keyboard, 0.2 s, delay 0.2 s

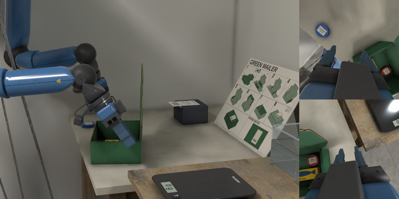R -56 420 1246, 58 81 -8, 3 -12 -99, 34. L -181 429 1631, 18 96 23, 77 1 -64, 81. Base. Camera 1379, 0 23 97, 100 0 0

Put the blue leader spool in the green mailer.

L> a26 f12 w40 i1 q10 l1
